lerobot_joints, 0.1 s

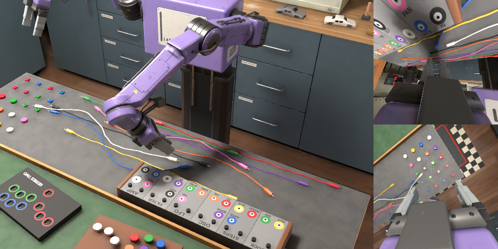R joints 65 117 139 126 66 104 -171, 353 -482 262, 39 -19 -90, -43 -90 0, 94. L joints 113 -12 12 46 22 -127 20, 539 177 103, -44 43 -79, -70 -72 0, 20. Torso joints 726. Base. Camera 1394 691 972, -70 -37 -62, -46 89 0
{"right_j1.pos": 65.2, "right_j2.pos": 117.0, "right_j3.pos": 139.2, "right_j4.pos": 126.2, "right_j5.pos": 66.1, "right_j6.pos": 103.6, "right_j7.pos": -171.2, "right_grip.pos": 100, "left_j1.pos": 112.5, "left_j2.pos": -11.5, "left_j3.pos": 11.7, "left_j4.pos": 45.9, "left_j5.pos": 22.0, "left_j6.pos": -126.8, "left_j7.pos": 20.4, "left_grip.pos": 21, "t1.pos": 725.9, "forward.pos": 0.0, "left.pos": 0.0, "turn_left.pos": 0.0}

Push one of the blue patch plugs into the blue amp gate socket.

{"right_j1.pos": 65.2, "right_j2.pos": 117.0, "right_j3.pos": 139.2, "right_j4.pos": 126.2, "right_j5.pos": 66.2, "right_j6.pos": 103.6, "right_j7.pos": -171.2, "right_grip.pos": 100, "left_j1.pos": 100.2, "left_j2.pos": -13.9, "left_j3.pos": 9.1, "left_j4.pos": 32.2, "left_j5.pos": 27.1, "left_j6.pos": -138.3, "left_j7.pos": 27.0, "left_grip.pos": 21, "t1.pos": 725.9, "forward.pos": 0.1, "left.pos": 0.0, "turn_left.pos": 0.0}
